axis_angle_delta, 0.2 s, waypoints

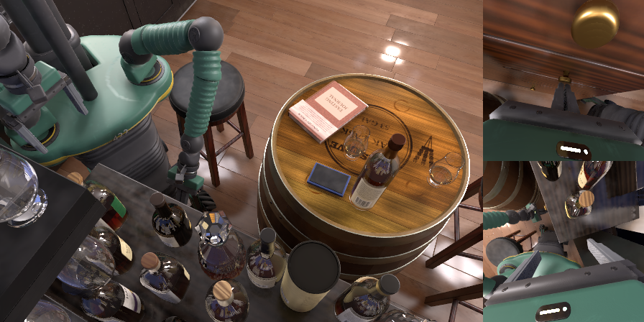R 358 -115 548, 0 0 -100, 31 -95 0, 110. L 460 20 56, 22 -51 -83, -92 -40 1, 3. Base. Camera 979 -86 1172, -41 30 -86, 64 77 -4

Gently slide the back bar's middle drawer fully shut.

right position: 0.1 -0.3 -0.1; rotation: 0.97 0.21 -0.13 0.2
left position: -0.3 0.9 0.7; rotation: -0.88 -0.48 -0.04 1.1; gripper: 4.3
base: 0.0 -0.1 0.0
